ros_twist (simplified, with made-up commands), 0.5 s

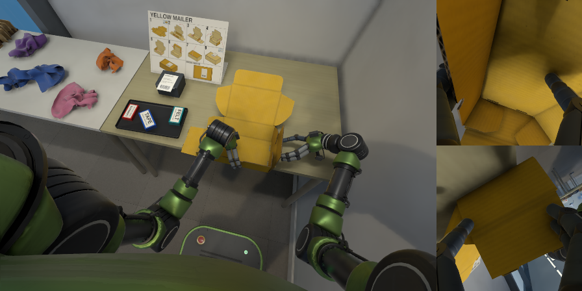R 538 -160 88, -15 85 -51, -92 7 39, 102, tips 0 -59 146, 12 57 147, -12 64 146. L 490 32 31, -9 -35 -93, 95 24 -18, 100, tips 0 59 146, 12 -58 146, -12 -58 147. Base. Camera 94 15 806, 47 12 -87, 24 -97 0

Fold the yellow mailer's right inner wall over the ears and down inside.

right_twist: {linear: {x: 0.059, y: -0.010, z: -0.007}, angular: {x: 0.02, y: 0.09, z: -0.02}}
right_gripper: {position: 0.126}
right_thumb: {thumb_x: 0.000, thumb_y: -0.011, thumb_z: -0.001}
right_index: {index_x: 0.000, index_y: 0.011, index_z: -0.001}
right_middle: {middle_x: 0.000, middle_y: 0.009, middle_z: 0.000}
left_twist: {linear: {x: 0.000, y: 0.000, z: 0.000}, angular: {x: 0.00, y: 0.00, z: 0.00}}
left_gripper: {position: 0.096}
left_thumb: {thumb_x: 0.000, thumb_y: 0.001, thumb_z: -0.002}
left_index: {index_x: 0.000, index_y: 0.000, index_z: 0.000}
left_middle: {middle_x: 0.000, middle_y: 0.000, middle_z: 0.000}
cmd_vel: {linear: {x: 0.000, y: 0.000}, angular: {z: 0.000}}
